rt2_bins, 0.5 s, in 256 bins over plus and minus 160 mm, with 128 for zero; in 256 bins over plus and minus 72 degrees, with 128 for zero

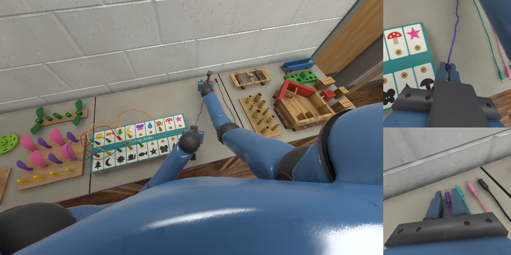R 795 -247 28, 85 -15 -50, -17 -98 0, 23. L 397 -93 100, 53 -22 -82, -38 -92 0, 11. Base. Camera 92 -13 769, 45 -9 -89, -20 -98 0

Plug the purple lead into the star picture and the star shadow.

0 128 128 120 128 128 127 255 128 128 128 128 128 128 255 128 128 128
